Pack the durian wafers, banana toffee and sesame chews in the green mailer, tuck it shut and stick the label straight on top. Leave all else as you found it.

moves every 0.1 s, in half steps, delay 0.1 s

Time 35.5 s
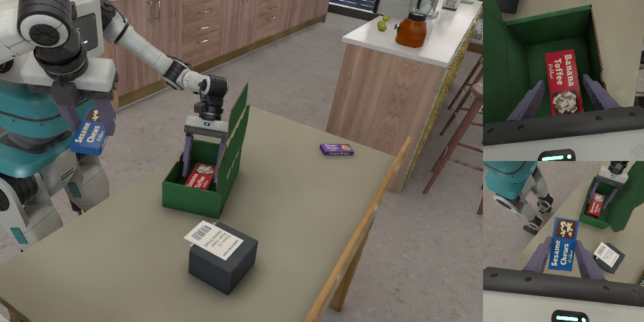C532 R441595420500587549600500499051e375573393 L487672494493590457402502521084e458631587

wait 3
R508510512501502498500 L500484500
R516522527505506496500 L499464502e505492496
R525536541508510493500 L501440512501500502500e512484499
R533548555510512491500 L503426524503500503497
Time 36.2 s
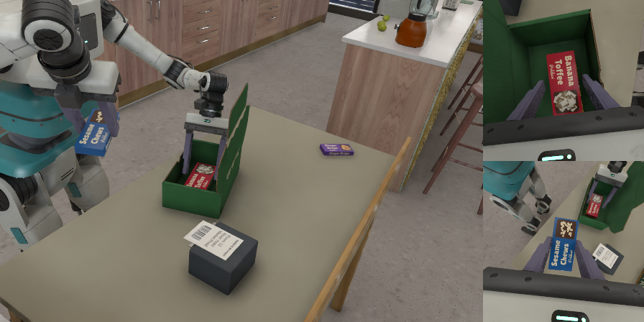C532 R443598423503587550600499497051e374574393 L487668494493590457402502521084e458630587

R543556569509514489500 L506420548506498507500
R548558578509514489500 L506424569507498510500
R551558581508512491500 L509438587507500510500e515458545
R553556580506512492500 L514452596509500508497e515442566
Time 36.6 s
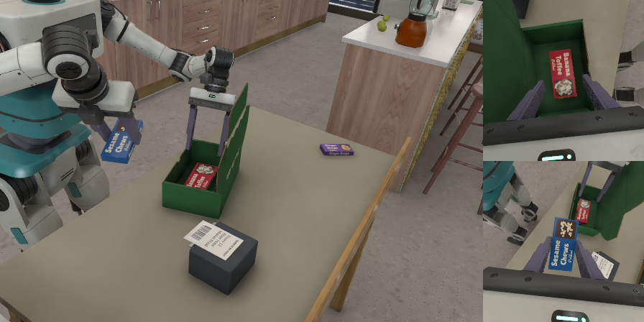C532 R450608434512583554599493488051e372580392 L488653502491591459402499520084e462623590

R553556580504512493500 L523460600512500505500e514426575
R551556581501510496500 L533460599513500502497e510424564
R551556581497508497500 L548458592515500500500e511426543
R550558579494506500500 L562458582518502497497e511424524
